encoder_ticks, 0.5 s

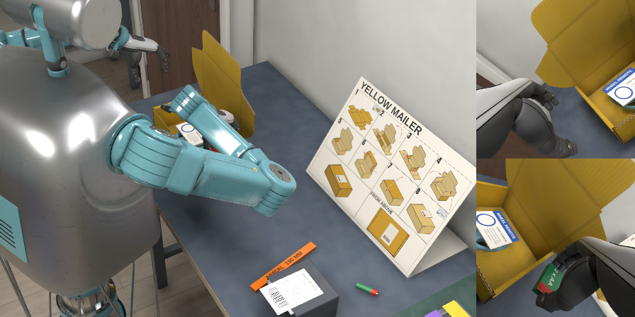R joints 55 25 -71 121 18 -104 78, 435 -75 120, 0 -2 -100, 100 -8 0, 50, tips 16 12 125, 21 77 125, 4 77 126. L joints 46 57 -44 109 56 -57 21, 526 256 154, 7 -10 -99, -92 37 -11, 71, tips 15 -4 124, 22 -90 126, 4 -89 125. Torso joints 330. Base. Camera -536 -921 1214, 58 47 -66, 63 -78 0
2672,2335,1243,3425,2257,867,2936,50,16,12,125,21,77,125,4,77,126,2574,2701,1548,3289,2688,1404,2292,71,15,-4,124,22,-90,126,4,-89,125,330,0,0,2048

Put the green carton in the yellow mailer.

2689,2108,1232,3140,2183,805,3059,36,15,26,123,21,69,124,4,70,124,2573,2700,1547,3289,2686,1405,2293,70,15,-4,124,22,-90,126,4,-89,125,331,0,0,2048
